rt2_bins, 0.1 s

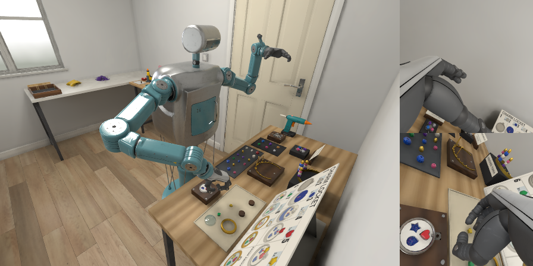R 466 -277 55, 0 0 -100, 56 83 0, 9, tips 17 30 106, 18 64 108, 6 43 74. L 353 347 497, 45 -86 -24, -89 -46 -2, 96, tips 15 12 123, 21 -106 124, 4 -106 125. Base. Camera 783 -726 636, -59 64 -49, 73 68 0

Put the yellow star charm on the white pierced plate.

0 141 130 124 129 129 139 233 128 128 128 128 128 128 128 128 128 128 128 128 128 128 128 0 128 128 128 128 128 128 128 128 128 128 128 128
